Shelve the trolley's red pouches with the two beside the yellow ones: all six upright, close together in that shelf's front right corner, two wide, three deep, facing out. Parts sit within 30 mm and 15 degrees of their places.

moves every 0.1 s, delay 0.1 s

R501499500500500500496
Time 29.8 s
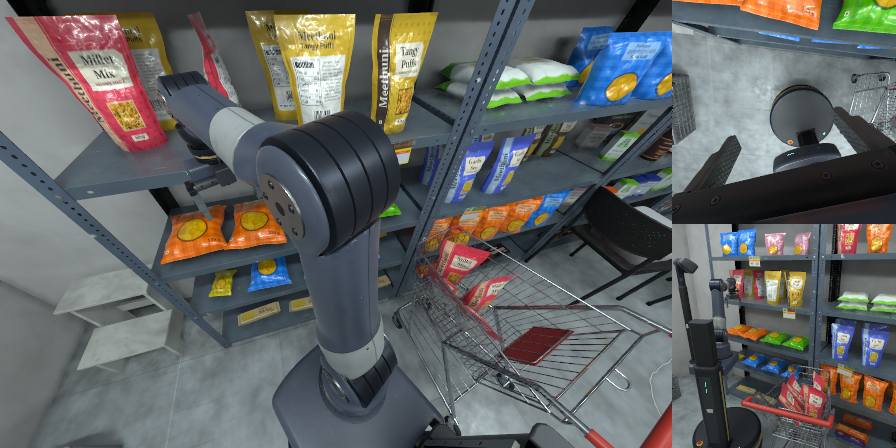C546 R440589350500600500577500564110e499529289 E460546

R498493498499503504500
R494482494498507510500
R491470491497511516500
R487461489496514520500
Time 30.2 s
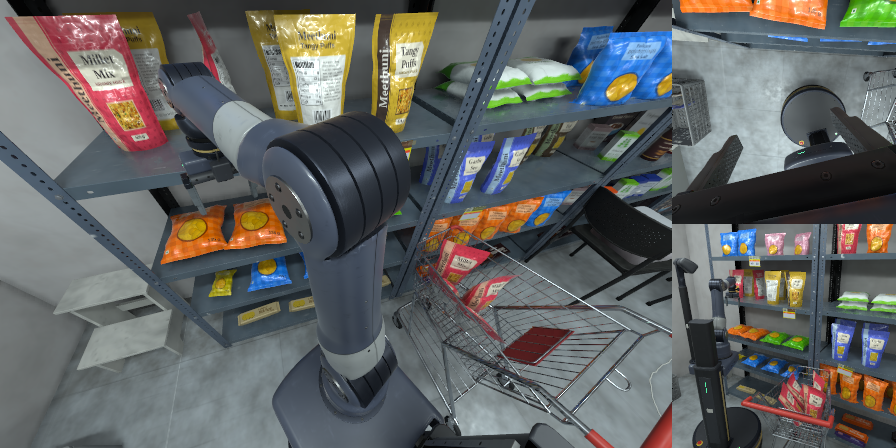C546 R437584351490599498581509558106e499528290 E460546

R486456488495516521500
R486454488494516522500
R486453490494516523500
R486452490494515523500
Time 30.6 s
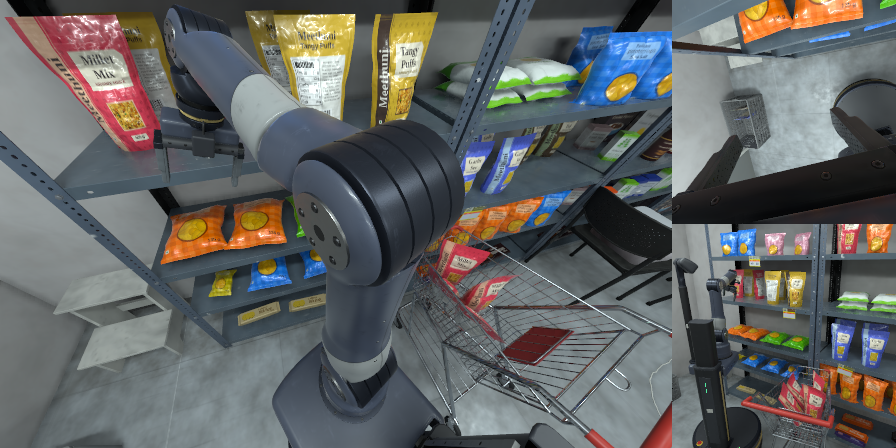C546 R432565344458591497584540536106e508527281 E460546

R487451490494515523500
R488450491493515523500
R489450493493515522500
R490451494493514522500
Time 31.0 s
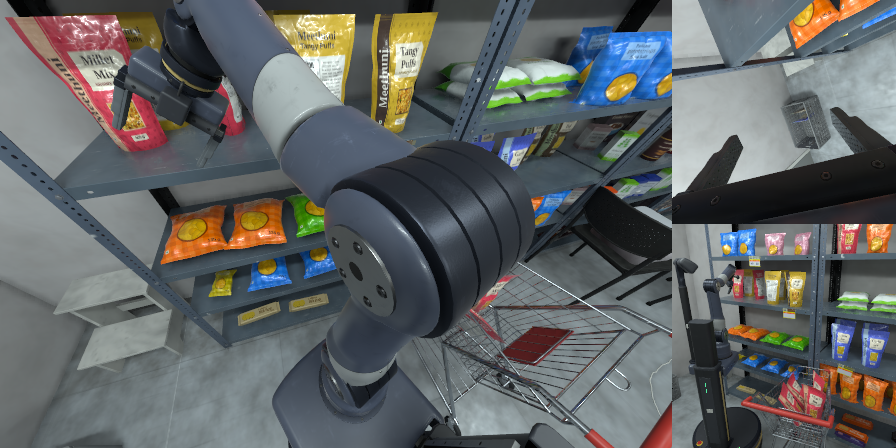C546 R426540340427568503568573509106e515527272 E460546

R492457494494512519500
R495467496495509515500
R497480498497505510500
R499492500
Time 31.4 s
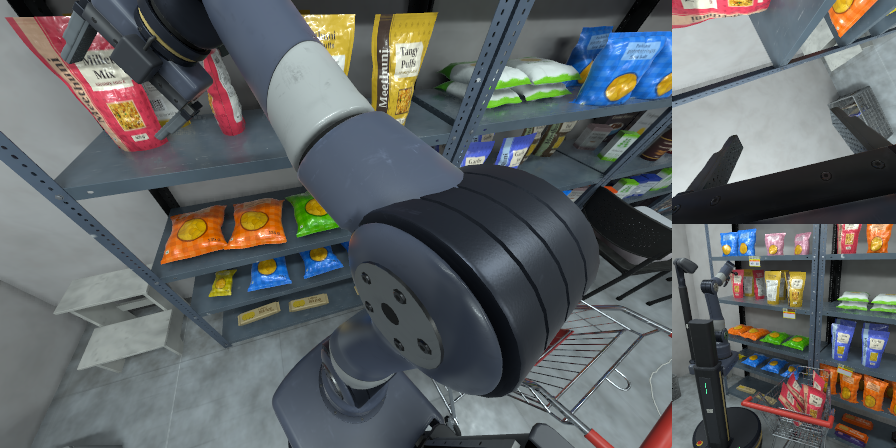C546 R423526338414551510550586494106e518528267 E460546

hold
R500500501500500500500
hold
R501498500
R501491500e500491500
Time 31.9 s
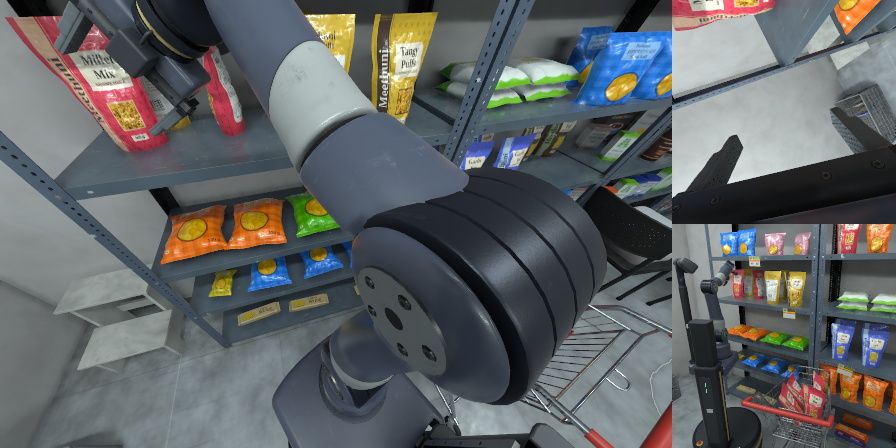C546 R423525338414550510550587494106e518528267 E460546

R501484500e500482500
R501483501e500480499
R500488501e500487500
hold
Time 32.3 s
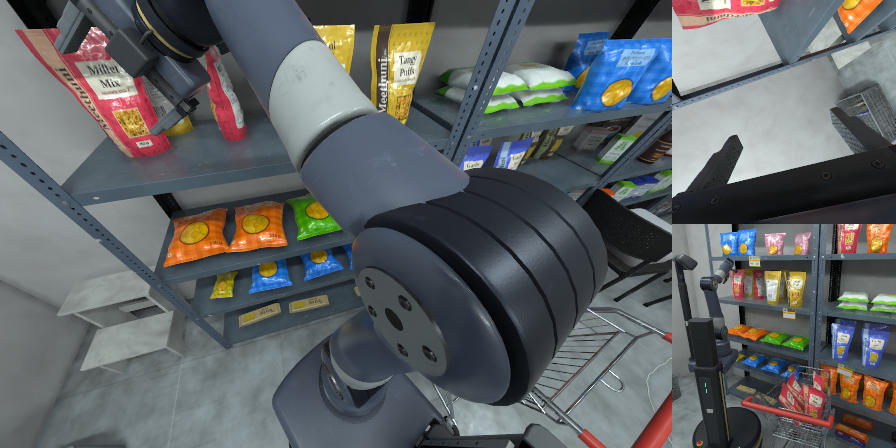C546 R424524336414550510550587494106e519526265 E460546

hold
R501500500
hold
hold
B500500499
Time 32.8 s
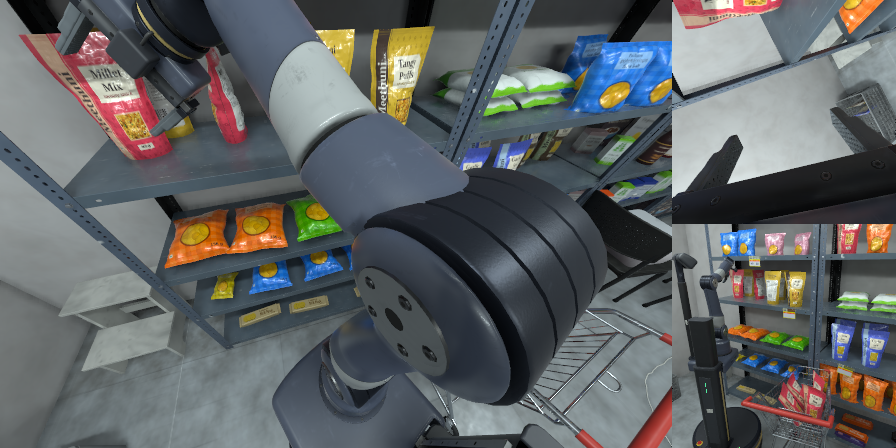C546 R424525336414550510550587494106e519528265 E460546

B501499493
B502497484
B504495474
B505493465
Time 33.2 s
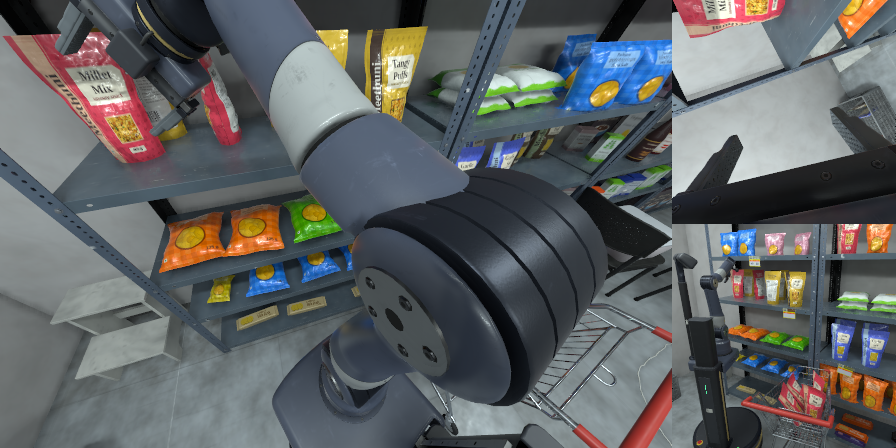C546 R426525338414550512550587493106e520528266 E460546

B506491456
B507490449
B508489441
B508488435
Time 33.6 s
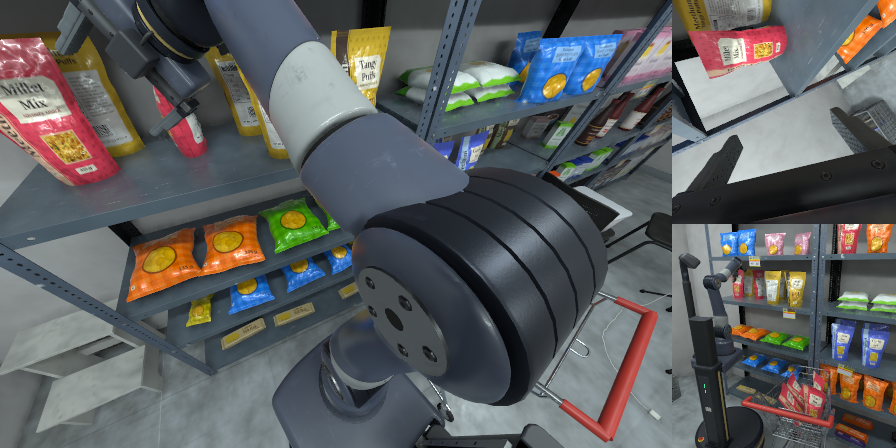C546 R424525344414550514549587492106e516527269 E460546

B509486430
B510485425
B510485422
B510485420
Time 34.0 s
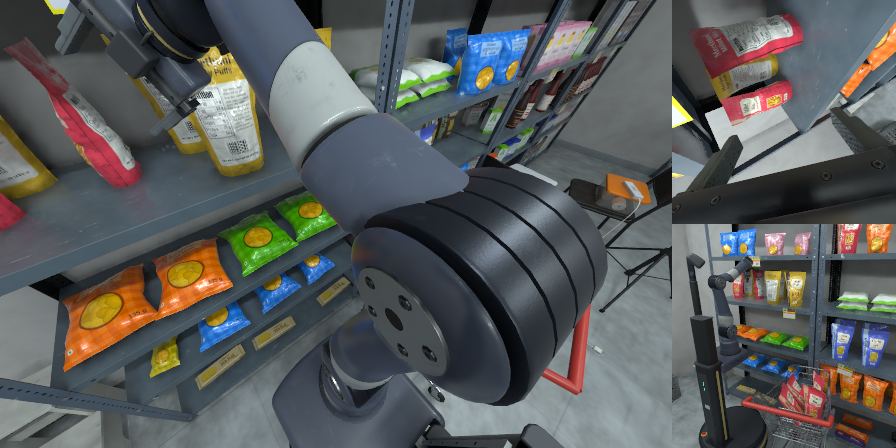C546 R423526342414550513549587493106e515528267 E460546

B510484420
B511484421
B511485421
B510485424
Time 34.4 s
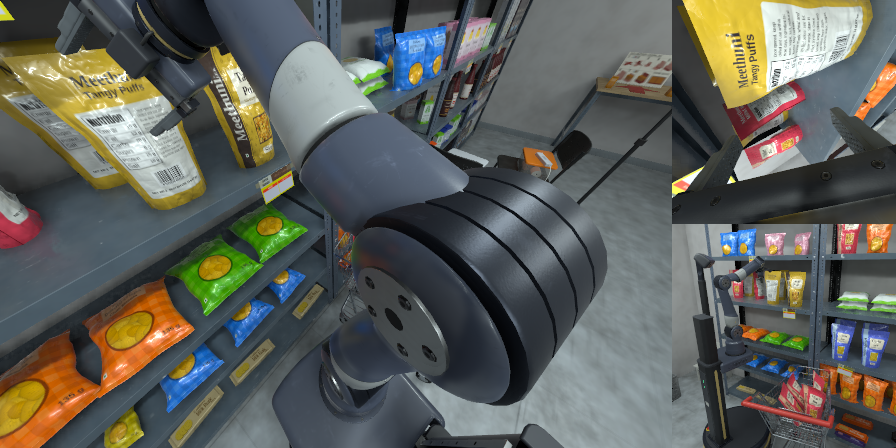C546 R424525343414550512549587493106e517527269 E460546

B509486429
B508487432
B508489439
B507490446
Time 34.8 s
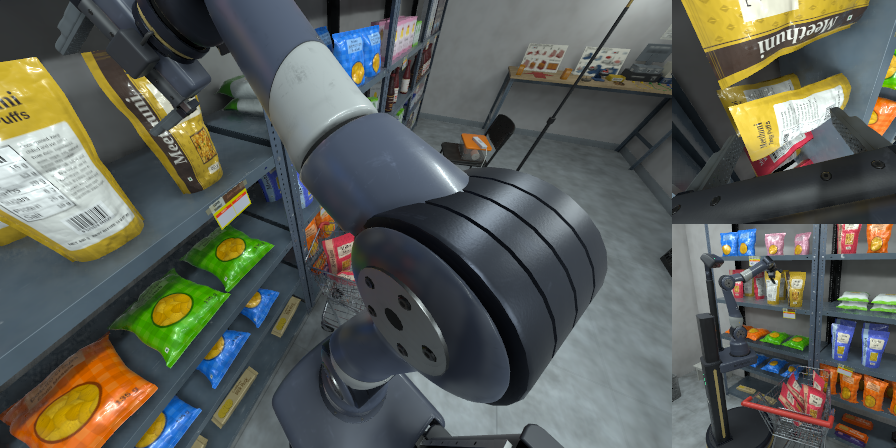C546 R424526342414550512549587493106e517529268 E460546

B506491455
B505492463
B504494471
B503497480
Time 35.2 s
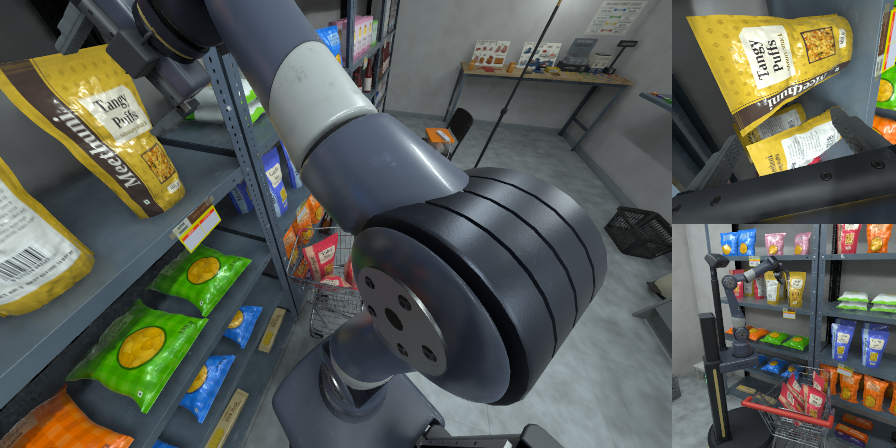C546 R421525339414550511550587494106e516527266 E460546

B502499490
hold
hold
hold
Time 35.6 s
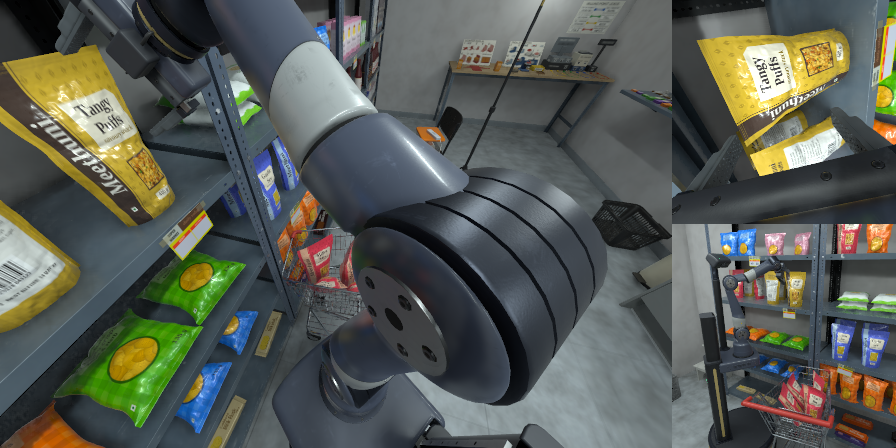C546 R421527338414550510550587494106e517530267 E460546

E509499
E533495
E566490
E598485
E622481
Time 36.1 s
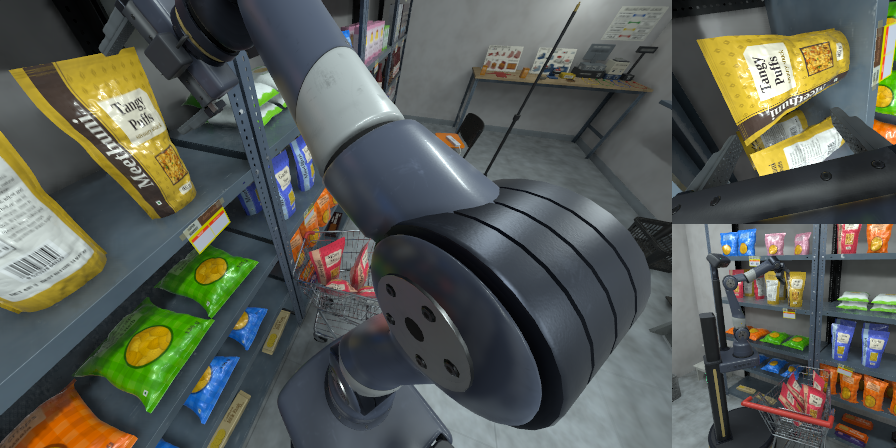C545 R430528343415550517549587491106e519530266 E467545

E633479
E628480
E608483
E577488
